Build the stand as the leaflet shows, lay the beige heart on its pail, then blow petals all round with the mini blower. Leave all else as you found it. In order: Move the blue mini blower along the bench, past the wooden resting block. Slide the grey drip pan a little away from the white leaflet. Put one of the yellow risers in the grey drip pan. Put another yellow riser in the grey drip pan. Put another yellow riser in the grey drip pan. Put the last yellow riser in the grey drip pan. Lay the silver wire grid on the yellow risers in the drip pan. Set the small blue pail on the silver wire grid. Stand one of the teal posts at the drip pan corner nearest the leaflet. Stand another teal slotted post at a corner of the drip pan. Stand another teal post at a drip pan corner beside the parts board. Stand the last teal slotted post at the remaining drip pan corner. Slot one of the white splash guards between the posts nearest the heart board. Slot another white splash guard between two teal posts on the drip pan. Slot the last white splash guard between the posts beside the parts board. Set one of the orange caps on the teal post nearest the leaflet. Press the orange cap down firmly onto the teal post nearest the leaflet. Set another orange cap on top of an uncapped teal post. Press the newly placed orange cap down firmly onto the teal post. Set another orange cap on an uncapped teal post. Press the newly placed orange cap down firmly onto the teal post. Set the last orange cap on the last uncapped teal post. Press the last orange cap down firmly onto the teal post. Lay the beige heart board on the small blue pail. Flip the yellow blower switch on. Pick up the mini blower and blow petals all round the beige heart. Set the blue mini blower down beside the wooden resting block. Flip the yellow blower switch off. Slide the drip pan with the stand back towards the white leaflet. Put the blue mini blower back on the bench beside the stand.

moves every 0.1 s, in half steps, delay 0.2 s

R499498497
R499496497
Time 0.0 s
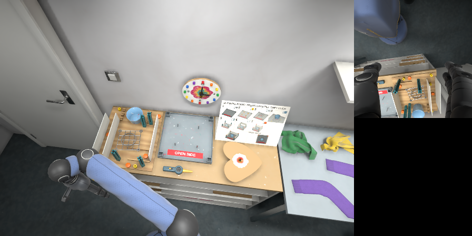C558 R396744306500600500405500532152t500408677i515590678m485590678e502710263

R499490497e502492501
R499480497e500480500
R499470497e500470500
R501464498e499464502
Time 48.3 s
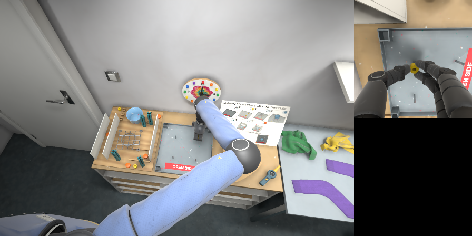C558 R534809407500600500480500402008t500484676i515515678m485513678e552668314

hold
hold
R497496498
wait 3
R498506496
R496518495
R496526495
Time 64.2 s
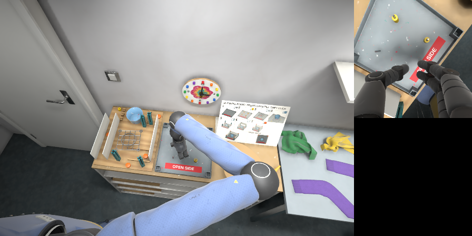C558 R499793373507600504535501406019t500478676i515520678m485520678e560667297

R368486515499520504500e440496600
R366490514501520503500e437500598
R368488515499518502500e431508596
R368486515499518502500e425506594
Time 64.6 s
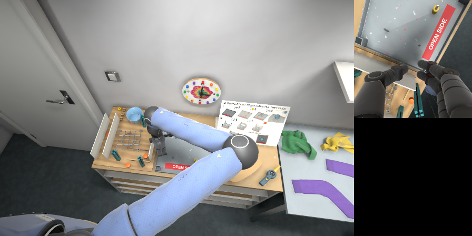C558 R471791376506600502520501402020t500477676i515520678m485521678e548666320

R369488514501520503500e418506589
R368486515501520503500e416502586
R368488515501520503500e411504582
R370488515501518503500e406506576
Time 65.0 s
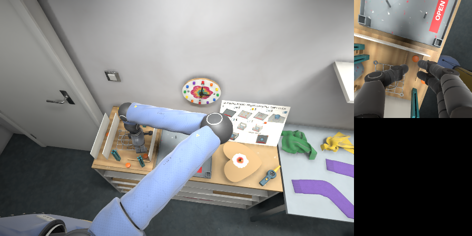C558 R442789380506600501506501400020t500477676i515520678m485521678e530666342

R370490515501518503500e402510571
R370488515501518503500e405512563
R372488513501518503500e397496560
R376488514499518502500e388464556
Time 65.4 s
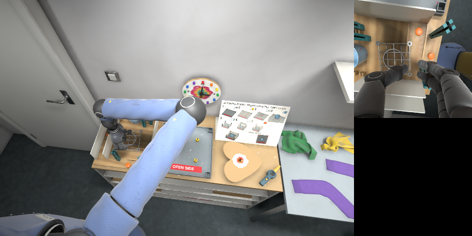C558 R413787383504600500491501400020t500477676i515520678m485521678e507666360

R383492514501518503500e384442548
R396506510501516503500e402468536
R432514506501510503500
R473530501
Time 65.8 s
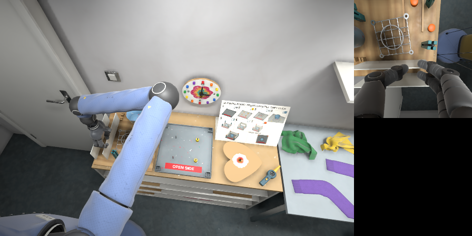C558 R386786386503600499477500403020t500477676i515520678m485521678e481660373

R497522501
hold
hold
R495498497
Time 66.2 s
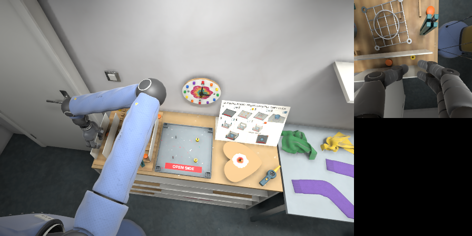C558 R377790387503600499473500404020t500477676i515520678m485521678e472661376

hold
hold
hold
hold
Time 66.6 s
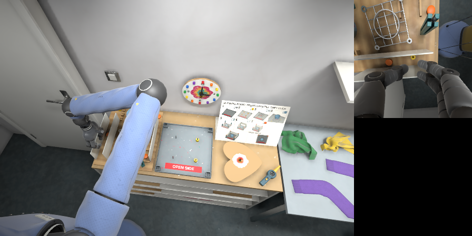C558 R376790387502600499473500404020t500477676i515520678m485521678e472662376

hold
R499498497
R499500497
hold
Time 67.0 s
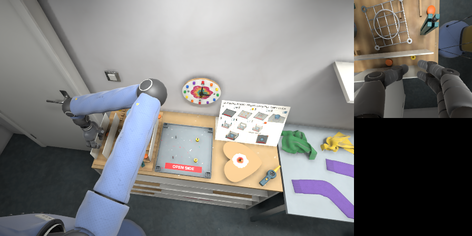C558 R377790387502600499473500404020t500477676i515520678m485521678e472662376

hold
hold
R499510497
R501522498
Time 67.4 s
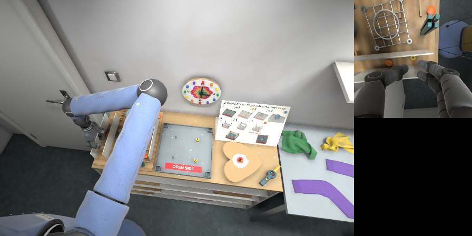C558 R377791387502600499473500404020t500477676i515520678m485521678e473662376

R500530500
R498532499
R498534499
R498534499
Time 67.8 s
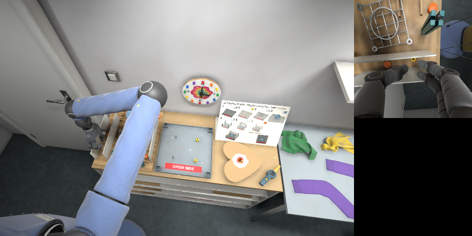C558 R377796387502600499473500404020t500477676i515520678m485521678e472665376

R497534498e493520503
R498534496
R498534499
R498534499
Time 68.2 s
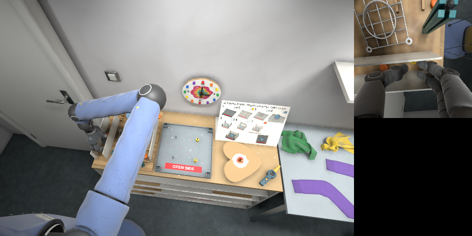C558 R377804387502600499473500404020t500477676i515520678m485521678e471670377

R498532499
R499530497
R498526496
R497520498
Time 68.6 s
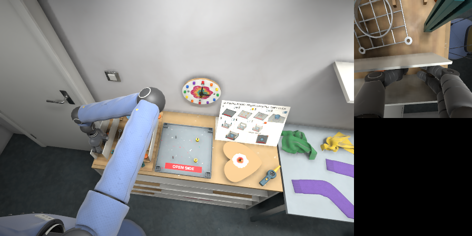C558 R377812388502600499473500404020t500477676i515520678m485521678e470676377

R498516499
R498518499t500503500i500497500m500497500
R498518499t500504500i500496500m500496500
R497516498t500504500i500496500m500496500
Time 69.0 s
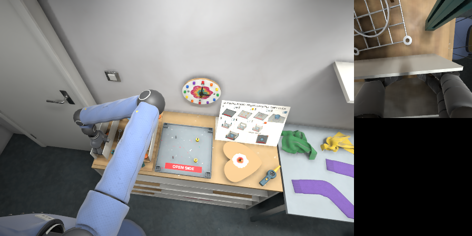C558 R377817387502600499473500404020t500477676i515520678m485521678e469680377

R497508498t500504500i500496500m500496500
Rt500504500i500496500m500496500
R498498499t500499500i500501500m500496500
Rt500502499i500499499m500499499
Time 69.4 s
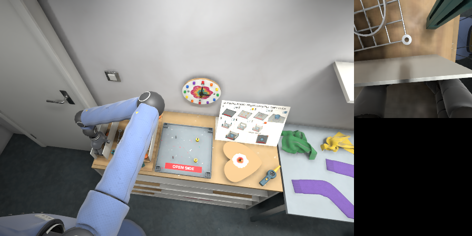C558 R377820387502600499473500404011t500482676i515516678m485516678e469683377

Rt500507497i500495498m500496498
Rt500509497i500494498m500496498
Rm500495498
hold
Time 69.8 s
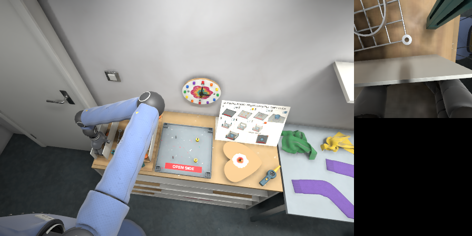C558 R377820387502600499473500404009t500483676i515515677m485515678e469683377

Rm500494498
Ri500494498
R498494499
R498478499t500507497
R498458499t500508497m500494498
R499446497i500493498e504460501
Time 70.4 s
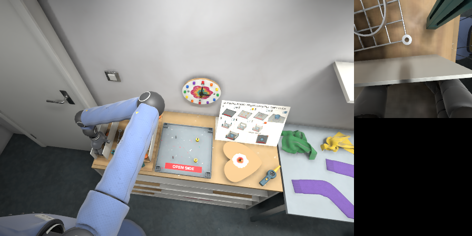C558 R377820387502600499473500404009t500484676i515515677m485515678e469682377

R498444496m500493498
R497442498
R498444499t500509497
R500442500m500493497
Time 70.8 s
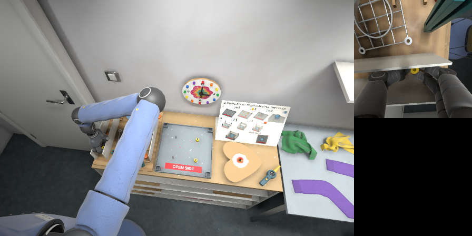C558 R377810387502600500473500404008t500484676i515515678m485515678e470675377

R497442498
R496442499t500509496i500492497
R501440498t500510496m500492497
R516436501e522452489
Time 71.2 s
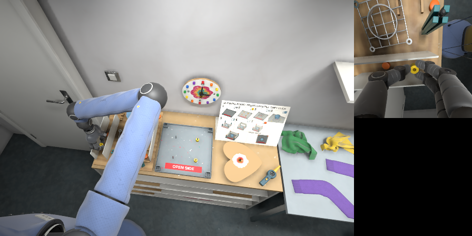C558 R377797387502600500473500404008t500484676i515515678m485515678e472667377

R537440506e531438483
R574468512e561456472
R607496518e591484461
R625510523e601502453
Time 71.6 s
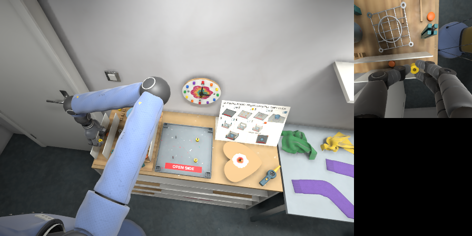C558 R382784388502600500473500404008t500484676i515515678m485515678e477655374

R627510525e599504449
R621510523e593504447
R621510523e589504445
R622510521e582508445
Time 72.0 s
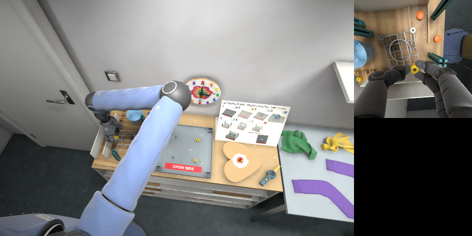C558 R408786393502600499473499404008t500484676i515515678m485515678e498653364

R622510521e575504445
R622510521e570508444
R621510523e565508445
R622510524e559506446
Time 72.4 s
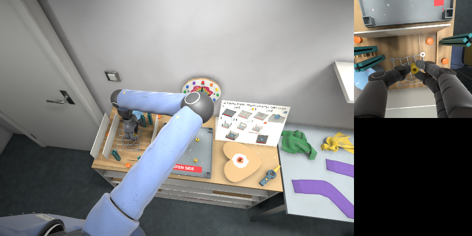C558 R435788399502600499473499404008t500484676i515515678m485515678e517653352

R621508523e553506449
R621508523e549508451
R622510521e545512453
R614516521e532512464
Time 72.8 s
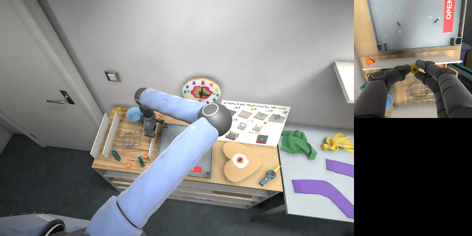C558 R463791405501600499473499404008t500484676i515515678m485515678e530654340

R604524519
R576544514
R546562508
R520560502e501548506
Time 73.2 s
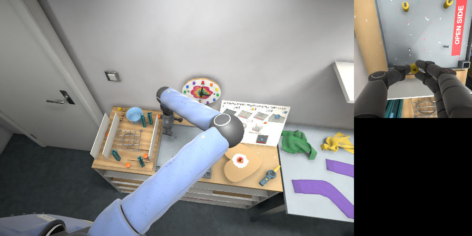C558 R489796410501600499473499404008t500484676i515515678m485515678e539657331

R503544499e498540506
R497524498
R497504498
hold
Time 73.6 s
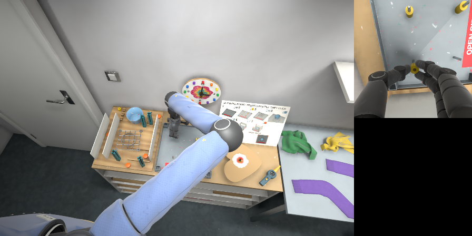C558 R496808411502600499473499404008t500484676i515515678m485515678e539665332

hold
R497498498
hold
hold
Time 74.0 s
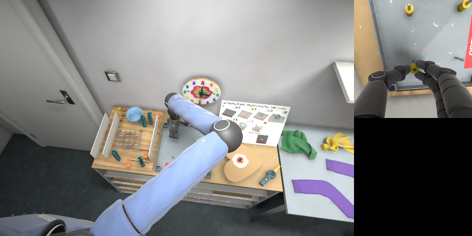C558 R496809411502600499473500404008t500484676i515515678m485515678e539665331

hold
hold
hold
R497494498
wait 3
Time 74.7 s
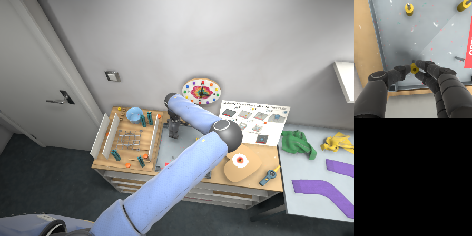C558 R495809411502600499473500404008t500484676i515515678m485515678e539665332

R500508500
R504520501
R503526499
R500524500
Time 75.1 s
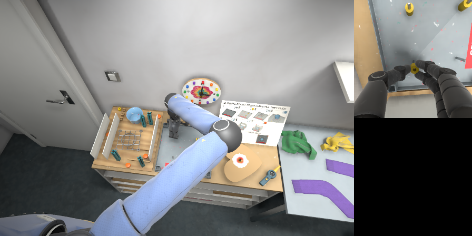C558 R496811411502600499473500404008t500484676i515515678m485515678e539666332

R498524499
R497526498
R497526498
R498522499
